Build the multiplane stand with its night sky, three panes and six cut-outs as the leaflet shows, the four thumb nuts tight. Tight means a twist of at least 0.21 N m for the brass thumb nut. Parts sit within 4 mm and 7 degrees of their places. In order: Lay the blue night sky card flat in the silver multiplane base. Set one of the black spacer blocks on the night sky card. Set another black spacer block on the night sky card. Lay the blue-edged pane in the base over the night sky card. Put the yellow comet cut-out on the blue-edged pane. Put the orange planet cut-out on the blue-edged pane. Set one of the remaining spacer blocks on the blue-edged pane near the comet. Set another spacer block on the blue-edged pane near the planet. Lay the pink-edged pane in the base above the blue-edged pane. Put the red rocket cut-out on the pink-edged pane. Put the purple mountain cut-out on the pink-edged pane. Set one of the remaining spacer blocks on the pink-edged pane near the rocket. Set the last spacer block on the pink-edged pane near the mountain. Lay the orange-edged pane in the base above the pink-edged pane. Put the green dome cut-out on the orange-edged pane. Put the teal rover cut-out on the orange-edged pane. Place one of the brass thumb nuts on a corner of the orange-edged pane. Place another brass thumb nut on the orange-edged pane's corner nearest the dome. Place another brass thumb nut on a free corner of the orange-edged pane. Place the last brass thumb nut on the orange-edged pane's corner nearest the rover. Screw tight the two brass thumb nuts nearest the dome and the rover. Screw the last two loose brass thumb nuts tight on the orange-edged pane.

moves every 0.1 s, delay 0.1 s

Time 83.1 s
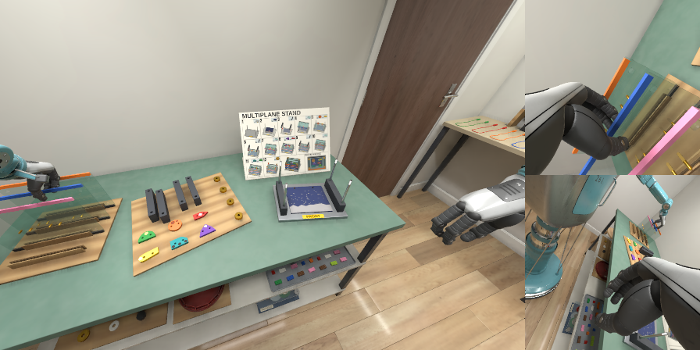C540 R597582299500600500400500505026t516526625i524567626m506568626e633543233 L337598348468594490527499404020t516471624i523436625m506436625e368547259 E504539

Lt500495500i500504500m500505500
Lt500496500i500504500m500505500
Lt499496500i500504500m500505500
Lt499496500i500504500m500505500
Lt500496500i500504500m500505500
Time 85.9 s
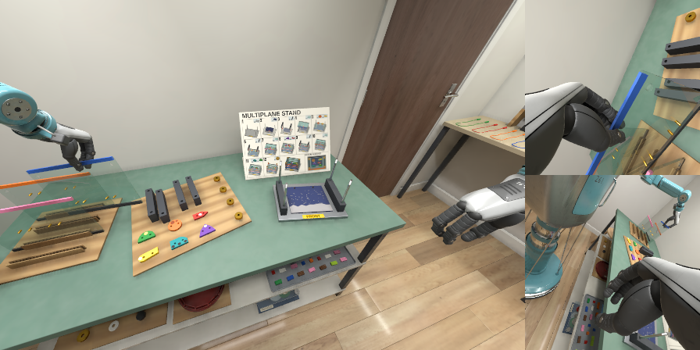C540 R597581299500600500400500505026t516526625i524567626m506568626e634543233 L376575354473596490500489401000t515461624i524446625m506447626e371542266 E504539

L552486506497511497500
L553485506496511496500
L553485506496510496500
L553485506497510497500
L552485505497511497500
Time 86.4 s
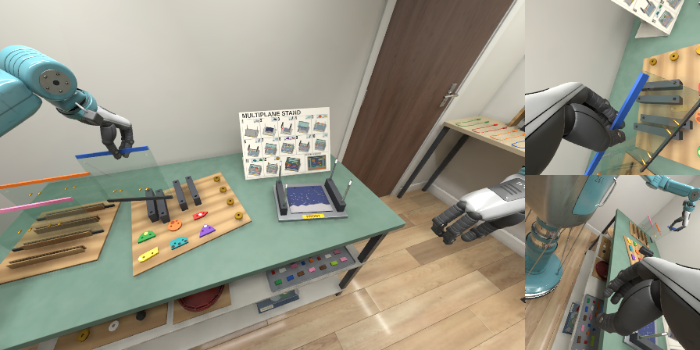C540 R597581299500600500400500505026t516526625i524567626m506568626e633543233 L405567357476596489480484403000t515461624i524446625m506447626e378541278 E504539

L552485505497511496500e522491524
L552485505497510496500e523490522
L552485504497510497500e526490523
L552485504497511497500
L550486503497511497500
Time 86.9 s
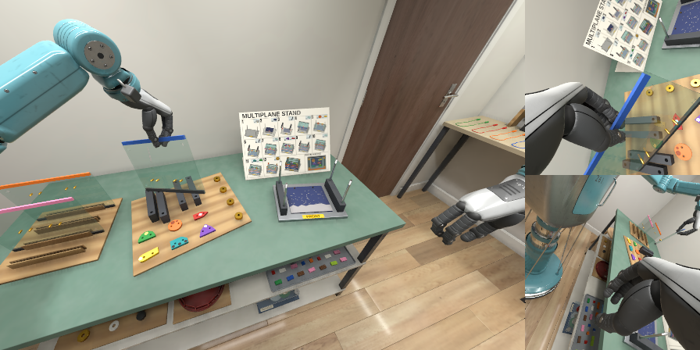C540 R597582299500600500400500505026t516526625i524567626m506568626e633543233 L433560359480597488460480411000t515461624i524446625m506447626e391537290 E504539

L548486502497511498500t502481492i497510496
L543488499497511500500
L538490497497511501500
L533492495496511503500
L529494494496512505500
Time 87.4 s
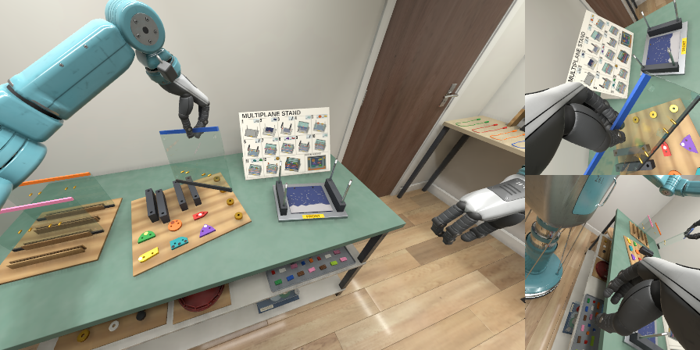C540 R597582299500600500400500505026t516526625i524567626m506568626e633543233 L457554358478596486442475422000t515461624i523446625m506447626e407533300 E504539

L523496492497512506500
L518497490497512508500
L513499488497512510500
L509501486497513511500e512491502
L505502485497513512500e508489500
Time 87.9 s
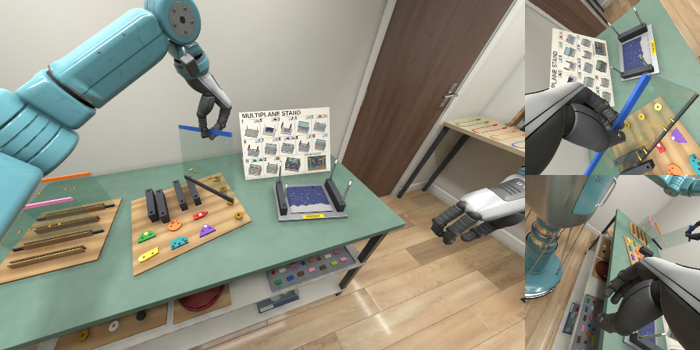C540 R597582299500600500400500505026t516526625i524567626m506568626e633543233 L467552353461591487431462439000t515461624i523446625m506447626e419529304 E504539

L503502485497513513500e506486498
Re500500500 L502501485497513514500e507482497
L502501486497513514500e508479496
L502501487497513513500e508481496
L502501487497513513500e508481495
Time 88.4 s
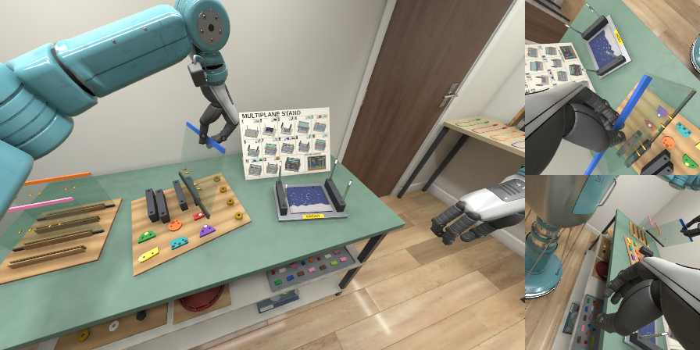C540 R597582299500600500400500505026t516526625i524567626m506568626e633543233 L467553345437578496430441459000t515462624i523446625m506447625e422521303 E504539

L502500486497513514500e511488498
L502500487497513514500e512496501
L502500489497513513500
L503499488497513513500
L503498488497513514500
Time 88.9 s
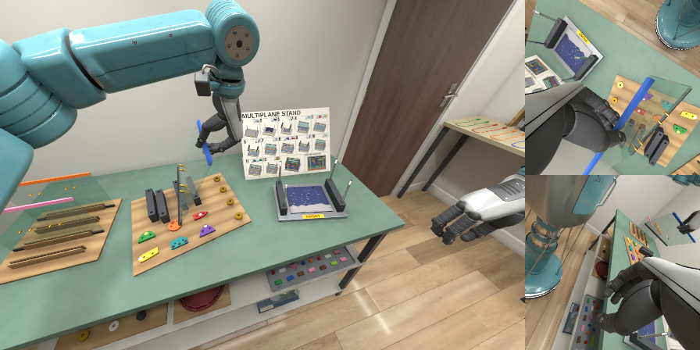C540 R597582299500600500400500505026t516526625i524567626m506568626e633544233 L467553339421560510439423479000t515462624i523447625m506447625e427516302 E504539

L504498489497513514500
L504498490497513514500
L504498490498513514500t501479492i499508497
L504498491498513514500
L505499492498513513500e513493498
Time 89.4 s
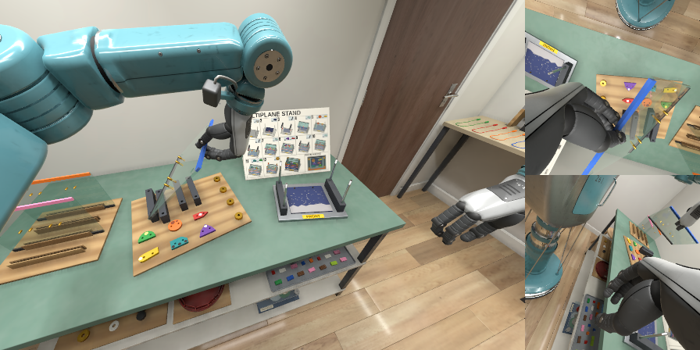C540 R597582299500600500400500505026t516526625i524567626m506568626e633544233 L469551334413539529458409495000t515462625i523447625m506447625e434514302 E504539

L508500494498513512500e514492497
L510501497499513512500e513496498
L512504500501514511500e515498499
L514506502502515510500
L516508505503515509500
